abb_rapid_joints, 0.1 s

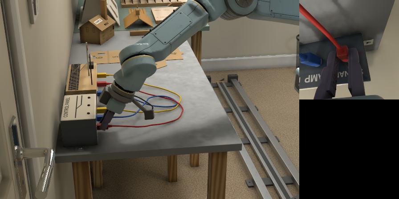R joints -9 70 23 50 -58 46 31, 815 212 49, 49 0 -87, 0 100 0, 15. Torso joints 494. Camera 787 1382 651, -7 -91 -42, -100 9 -2
MoveAbsJ [-9.1,70.2,23.5,50.3,-58.4,45.9,31.1], vmax, fine, tool0;
g_MoveTo 15.4;
Set_torso [494.1];

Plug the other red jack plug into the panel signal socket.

MoveAbsJ [-9.2,70.0,23.2,50.7,-58.6,45.4,31.7], vmax, fine, tool0;
g_MoveTo 25.8;
